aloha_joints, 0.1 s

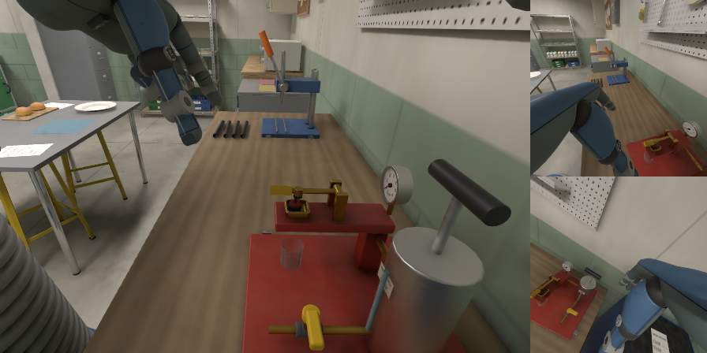R joints 149 7 1 99 -16 -13 9, 771 -312 467, 0 0 -100, 100 0 0, 154, tips 26 -17 196, 37 167 199, 7 168 200, -22 168 194. L joints 115 -11 54 91 92 92 13, 664 -19 327, 50 0 -87, 0 -100 0, 111, tips 27 18 196, 27 -167 198, 11 -71 120, -19 -65 107. Torso joints 492. Camera 756 -431 437, 1 88 -48, 100 0 2
[2.010, -0.189, 0.950, 1.586, 1.613, 1.599, 0.226, 0.72, 0.027, 0.018, 0.196, 0.027, -0.167, 0.198, 0.011, -0.071, 0.120, -0.019, -0.065, 0.107, 2.603, 0.128, 0.016, 1.729, -0.279, -0.229, 0.159, 1.00, 0.026, -0.017, 0.196, 0.037, 0.167, 0.199, 0.007, 0.168, 0.200, -0.022, 0.168, 0.194, 0.492]

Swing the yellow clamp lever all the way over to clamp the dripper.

done
